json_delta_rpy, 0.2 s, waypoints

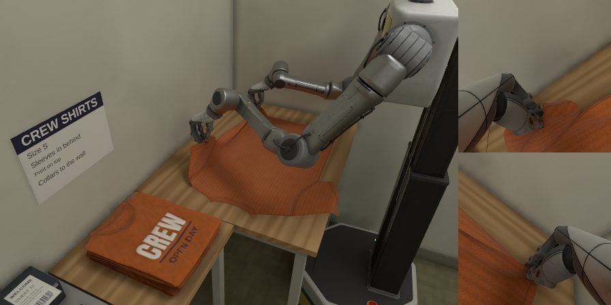R 634 -294 62, 0 0 -100, 100 -6 0, 0, tips 17 41 135, 26 55 136, 6 52 135, -11 51 132. L 713 151 116, 0 0 -100, -100 6 0, 0, tips 17 -40 135, 26 -53 135, 7 -53 136, -11 -52 132. Base. Camera 172 1205 854, 31 -76 -56, -93 -37 0

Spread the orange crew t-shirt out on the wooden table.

{"right": {"position": {"x": -6.9, "y": -0.7, "z": 11.0}, "rotation": {"roll": 0.3, "pitch": -0.2, "yaw": 0.3}, "thumb": {"thumb_x": 6.6, "thumb_y": 43.8, "thumb_z": -24.7}, "index": {"index_x": -7.9, "index_y": -25.7, "index_z": -13.0}, "middle": {"middle_x": -0.8, "middle_y": -12.9, "middle_z": -7.5}, "ring": {"ring_x": 0.0, "ring_y": 0.1, "ring_z": 0.1}}, "left": {"position": {"x": -18.7, "y": 0.9, "z": 18.4}, "rotation": {"roll": 0.0, "pitch": -0.2, "yaw": 0.6}, "thumb": {"thumb_x": 6.8, "thumb_y": -46.0, "thumb_z": -25.5}, "index": {"index_x": -8.5, "index_y": 25.3, "index_z": -13.9}, "middle": {"middle_x": -2.1, "middle_y": 15.4, "middle_z": -8.7}, "ring": {"ring_x": 0.0, "ring_y": 0.1, "ring_z": 0.0}}}
